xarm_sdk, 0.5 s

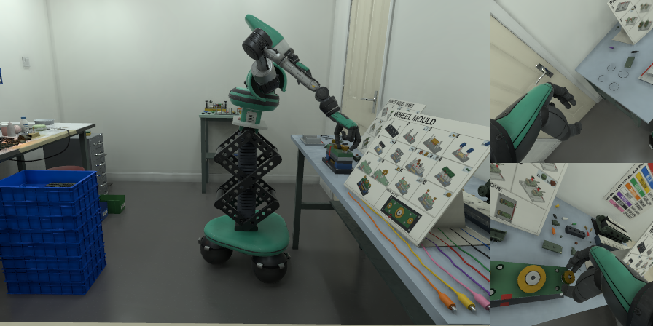R 336 -615 905, 1 0 -100, 89 -46 0, 32, tips 15 23 125, 23 71 126, 6 70 125, -10 41 65, -21 39 59. L 336 348 1123, 1 0 -100, -96 26 -1, 36, tips 15 -21 124, 24 -72 125, 6 -73 126, -10 -40 66, -21 -39 60. Base. Camera -77 -1841 1164, 2 97 -26, 100 -1 2
right.set_servo_cartesian([335.6, -614.5, 904.9, 179.8, -0.4, 62.3])
right.set_gripper_position(285)
right.move_thumb(14.8, 23.2, 124.5)
right.move_index(23.5, 70.7, 125.8)
right.move_middle(6.4, 70.1, 125.0)
right.move_ring(-9.7, 40.7, 64.7)
right.move_little(-21.1, 38.8, 59.2)
left.set_servo_cartesian([336.0, 348.1, 1123.3, -179.3, 0.2, -105.3])
left.set_gripper_position(322)
left.move_thumb(15.4, -21.0, 124.0)
left.move_index(23.8, -72.1, 125.4)
left.move_middle(6.0, -72.7, 125.5)
left.move_ring(-10.2, -40.3, 66.1)
left.move_little(-21.1, -38.7, 59.9)
base.move(0.0, 0.0, 0.0)

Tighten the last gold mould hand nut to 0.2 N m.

right.set_servo_cartesian([335.2, -614.7, 903.3, 179.8, -0.5, 99.4])
right.set_gripper_position(286)
right.move_thumb(14.9, 23.3, 124.5)
right.move_index(24.3, 70.9, 125.8)
right.move_middle(6.5, 70.0, 125.0)
right.move_ring(-9.7, 39.7, 66.4)
right.move_little(-20.5, 38.6, 58.8)
left.set_servo_cartesian([335.3, 347.4, 1124.1, -179.2, 0.3, -105.3])
left.set_gripper_position(317)
left.move_thumb(15.3, -21.2, 124.0)
left.move_index(23.7, -72.3, 125.3)
left.move_middle(5.6, -72.0, 125.3)
left.move_ring(-10.3, -40.4, 65.3)
left.move_little(-20.7, -38.8, 60.0)
base.move(-0.1, -0.1, 0.0)
